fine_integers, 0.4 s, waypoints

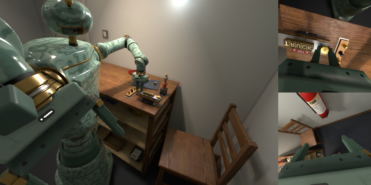R 327 -453 327, 58 -4 -81, -44 -85 -27, 110. L 397 240 85, 0 0 -100, -87 50 0, 25. Base. Camera 389 -574 532, 1 86 -50, 100 3 6
32723,-45318,32744,-27655,7928,-8986,11000,39730,23955,8471,15756,-27138,-1,2475,0,0,0

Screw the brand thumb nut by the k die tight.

32714,-45341,32749,-27648,7929,-8996,11000,39758,23954,8432,14870,-27635,-8,0,-5,-10,-3
